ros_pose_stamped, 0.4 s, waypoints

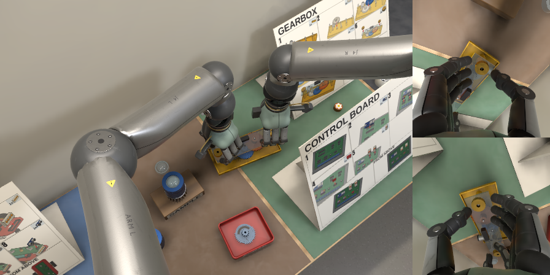R 581 -78 73, 0 1 -100, -99 11 0, 33, tips 0 -26 145, 23 25 146, 0 25 147, -23 24 146. L 568 70 73, 0 0 -100, 79 62 0, 33, tips 0 26 145, 23 -25 146, 0 -25 147, -23 -24 147. Base. Camera 157 172 961, 45 -7 -89, -25 -97 -5
right_pose: {position: {x: 0.5815, y: -0.0778, z: 0.0728}, orientation: {x: -0.668, y: 0.745, z: 0.005, w: 0.004}}
right_gripper: {position: 0.0333}
right_thumb: {thumb_x: 0.0000, thumb_y: -0.0262, thumb_z: 0.1448}
right_index: {index_x: 0.0230, index_y: 0.0250, index_z: 0.1465}
right_middle: {middle_x: 0.0000, middle_y: 0.0248, middle_z: 0.1470}
right_ring: {ring_x: -0.0230, ring_y: 0.0238, ring_z: 0.1464}
left_pose: {position: {x: 0.5680, y: 0.0704, z: 0.0728}, orientation: {x: 0.438, y: 0.899, z: -0.002, w: 0.000}}
left_gripper: {position: 0.0333}
left_thumb: {thumb_x: 0.0000, thumb_y: 0.0259, thumb_z: 0.1447}
left_index: {index_x: 0.0230, index_y: -0.0245, index_z: 0.1464}
left_middle: {middle_x: 0.0000, middle_y: -0.0251, middle_z: 0.1466}
left_ring: {ring_x: -0.0230, ring_y: -0.0239, ring_z: 0.1467}
base: {forward: 0.0000, left: 0.0000, turn_left: 0.000}

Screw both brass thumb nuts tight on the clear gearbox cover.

right_pose: {position: {x: 0.5723, y: -0.0816, z: 0.0728}, orientation: {x: -0.935, y: 0.355, z: 0.000, w: 0.005}}
right_thumb: {thumb_x: 0.0000, thumb_y: -0.0267, thumb_z: 0.1447}
right_index: {index_x: 0.0230, index_y: 0.0249, index_z: 0.1465}
right_middle: {middle_x: 0.0000, middle_y: 0.0247, middle_z: 0.1471}
right_ring: {ring_x: -0.0230, ring_y: 0.0239, ring_z: 0.1464}
left_pose: {position: {x: 0.5719, y: 0.0776, z: 0.0728}, orientation: {x: -0.029, y: 1.000, z: -0.002, w: 0.000}}
left_gripper: {position: 0.0332}
left_thumb: {thumb_x: 0.0000, thumb_y: 0.0258, thumb_z: 0.1448}
left_index: {index_x: 0.0230, index_y: -0.0241, index_z: 0.1464}
left_middle: {middle_x: 0.0000, middle_y: -0.0254, middle_z: 0.1468}
left_ring: {ring_x: -0.0230, ring_y: -0.0238, ring_z: 0.1462}
base: {forward: -0.0001, left: 0.0001, turn_left: 0.000}
